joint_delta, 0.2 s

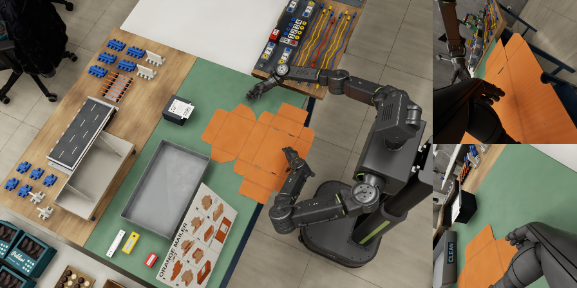R joints 59 26 -65 27 140 -49 27, 694 -194 82, 12 99 -8, 74 -14 -66, 81, tips 13 -11 103, 18 89 104, 3 90 106, -11 90 102, -24 88 86. L joints 74 39 -116 123 13 -44 40, 409 40 32, 36 9 -93, -31 95 -3, 81, tips 13 11 103, 18 -89 104, 3 -90 105, -11 -90 102, -24 -88 86. Torso joints 783. Base. Camera 266 788 1853, 25 -34 -91, -90 -44 -8

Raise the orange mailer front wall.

R478542494590494548534500t500500500i500500500m500500500 L475505497489465512498500t500499500m500501501
